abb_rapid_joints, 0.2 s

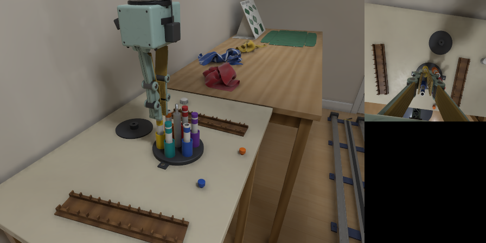R joints 2 42 103 0 35 -2, 800 -22 130, 0 0 -100, 0 -100 0, 16. Torso joints 147. Camera 497 432 407, 40 -77 -50, -89 -45 -2
MoveAbsJ [1.7,41.8,103.5,0.2,34.9,-1.6], vmax, fine, tool0;
g_MoveTo 15.9;
Set_torso [147.0];

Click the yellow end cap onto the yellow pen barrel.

MoveAbsJ [1.7,42.2,103.6,0.1,34.3,-1.6], vmax, fine, tool0;
g_MoveTo 7.1;
